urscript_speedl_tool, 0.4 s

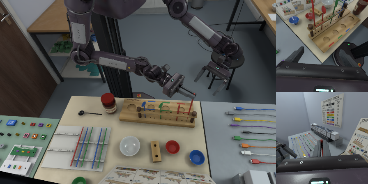R 188 580 443, 78 8 -62, -62 1 -78, 5. L 292 674 567, -57 71 -41, -58 0 81, 110. Base. Camera 831, -7 77 63, 100 9 0

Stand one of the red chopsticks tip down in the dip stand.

speedl(in_tool([-0.044, -0.001, 0.001, 0.00, 0.00, 0.00]), a=5) # right
rq_move(255) # right
speedl(in_tool([0.000, 0.000, 0.000, 0.00, 0.00, 0.00]), a=5) # left
rq_move(0) # left
set_base([0.000, 0.000, 0.000])
